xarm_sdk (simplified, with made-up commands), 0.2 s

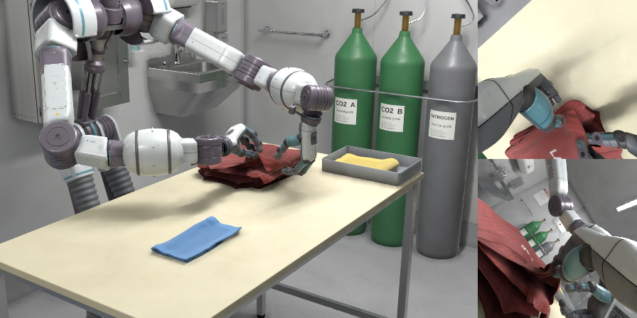R 639 77 124, 25 76 -60, -30 65 70, 0, tips 22 47 154, 31 64 155, 6 63 155. L 740 100 96, -79 1 -61, -61 1 79, 33, tips 21 -31 153, 30 -85 154, 6 -84 154. Base. Camera 1875 -1728 764, -56 78 -29, 81 58 0
right.set_servo_cartesian([638.8, 76.9, 123.8, 130.8, 23.0, -180.0])
right.set_gripper_position(0)
right.move_thumb(21.6, 47.0, 154.1)
right.move_index(31.1, 63.7, 155.3)
right.move_middle(6.1, 62.7, 154.9)
left.set_servo_cartesian([739.8, 100.0, 96.2, 127.5, -0.2, -90.6])
left.set_gripper_position(233)
left.move_thumb(21.3, -31.4, 153.1)
left.move_index(29.8, -84.6, 154.3)
left.move_middle(5.6, -84.3, 154.2)
base.move(0.0, 0.0, 0.0)

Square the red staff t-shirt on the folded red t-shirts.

right.set_servo_cartesian([634.3, 78.5, 133.3, 129.9, 24.8, -179.8])
right.move_thumb(23.6, 67.9, 146.6)
right.move_index(29.2, 49.3, 149.5)
right.move_middle(6.6, 56.6, 151.4)
left.set_servo_cartesian([739.8, 99.9, 96.4, 127.5, -0.1, -90.6])
left.set_gripper_position(237)
left.move_thumb(21.3, -31.3, 153.2)
left.move_index(29.6, -85.1, 155.1)
left.move_middle(5.6, -84.9, 154.3)
